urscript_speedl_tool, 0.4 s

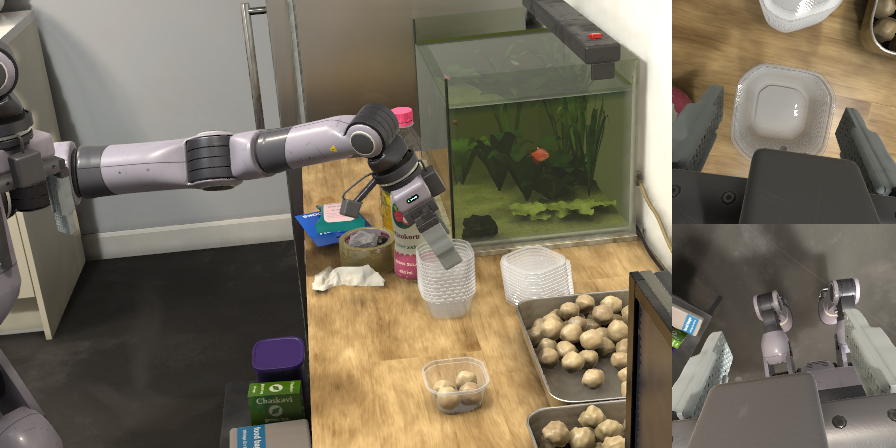R -411 463 1102, 0 100 0, -68 0 -74, 94. L 101 638 1361, 44 90 2, 8 -2 -100, 94. Camera 748, -4 40 92, 100 9 0

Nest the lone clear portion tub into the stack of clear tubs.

speedl(in_tool([0.000, 0.000, 0.000, 0.00, 0.00, 0.00]), a=5) # right
rq_move(0) # right
speedl(in_tool([0.002, 0.003, -0.117, 0.00, 0.00, 0.00]), a=5) # left
rq_move(0) # left
